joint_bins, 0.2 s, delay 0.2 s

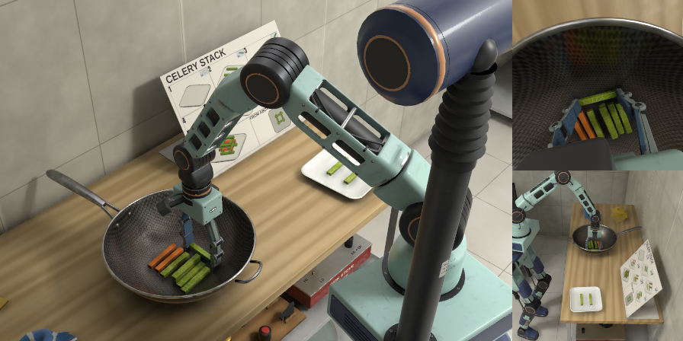R joints -34 51 -11 99 17 32 89, 487 214 28, -1 0 -100, -98 -22 1, 80. Torso joints 413. Base. Camera -525 738 1204, 64 -43 -64, -56 -83 0

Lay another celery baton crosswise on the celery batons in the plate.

133 110 123 134 124 139 122 143 128 128 128 128
